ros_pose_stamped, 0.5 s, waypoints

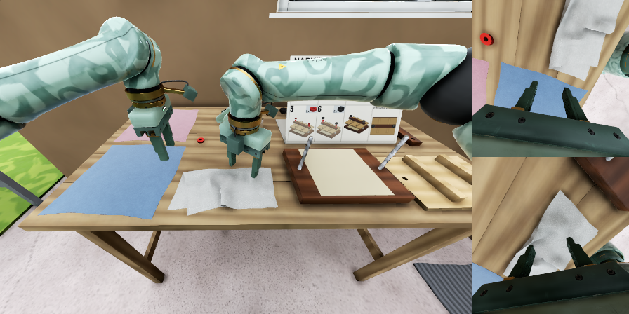R 544 -39 63, 0 -1 -100, -64 -77 0, 62. L 576 158 108, -1 0 -100, -100 -1 1, 49. Base. Head -3 41. Camera 247 -4 360, 75 -4 -66, -5 -100 0
right_pose: {position: {x: 0.5440, y: -0.0387, z: 0.0630}, orientation: {x: 0.941, y: -0.339, z: 0.002, w: 0.003}}
right_gripper: {position: 0.0623}
left_pose: {position: {x: 0.5760, y: 0.1584, z: 0.1080}, orientation: {x: 0.712, y: -0.702, z: -0.002, w: 0.003}}
left_gripper: {position: 0.0493}
base: {forward: 0.0000, left: 0.0000, turn_left: 0.000}
head: {pan: -0.050, tilt: 0.721}

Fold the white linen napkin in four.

right_pose: {position: {x: 0.5555, y: -0.0630, z: 0.0683}, orientation: {x: 0.876, y: -0.483, z: 0.000, w: 0.003}}
right_gripper: {position: 0.0583}
left_pose: {position: {x: 0.5751, y: 0.1420, z: 0.0983}, orientation: {x: 0.712, y: -0.702, z: -0.001, w: 0.003}}
